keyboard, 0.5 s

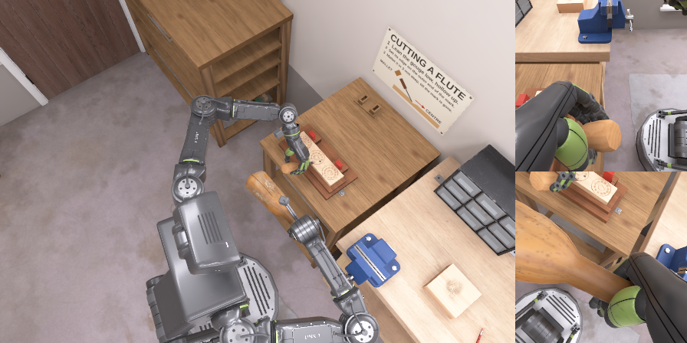R 87 1225 340, -44 89 -10, 71 41 58, 0, tips 13 52 118, 20 40 121, 5 35 117, -11 44 118, -27 47 108. L 93 1290 599, -35 86 -37, -83 -11 54, 24, tips -14 -25 118, 20 -61 123, 4 -68 126, -12 -74 122, -26 -70 109. Base. Camera 2278, -2 91 42, 100 2 0

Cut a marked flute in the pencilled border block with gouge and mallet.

L> r5 s2 q2 x15
